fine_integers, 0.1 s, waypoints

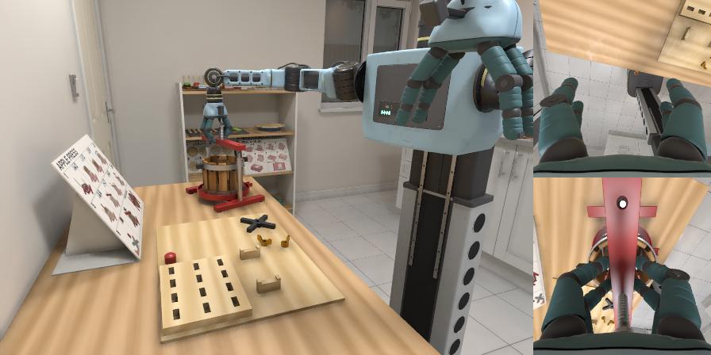R 347 -632 1004, -1 1 -100, -99 -10 0, 25, tips 19 -20 130, 19 21 131, -19 21 131, -19 -20 130. L 410 290 1167, 0 0 -100, 0 -100 0, 112, tips 19 66 131, 19 -66 131, -19 -66 131, -19 66 131. Base. Camera 814 512 1212, -49 -82 -28, -86 51 0
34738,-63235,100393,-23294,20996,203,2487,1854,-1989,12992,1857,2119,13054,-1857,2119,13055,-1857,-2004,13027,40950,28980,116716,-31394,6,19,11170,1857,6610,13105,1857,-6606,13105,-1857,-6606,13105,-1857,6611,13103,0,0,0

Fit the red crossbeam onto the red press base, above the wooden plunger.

34682,-63215,100268,-23265,20970,271,993,1854,711,11792,1857,-2081,10354,-1857,-2081,10355,-1857,1996,10543,40918,29068,116705,-31407,6,2,11170,1857,6610,13104,1857,-6606,13105,-1857,-6606,13105,-1857,6614,13101,-48,-35,0
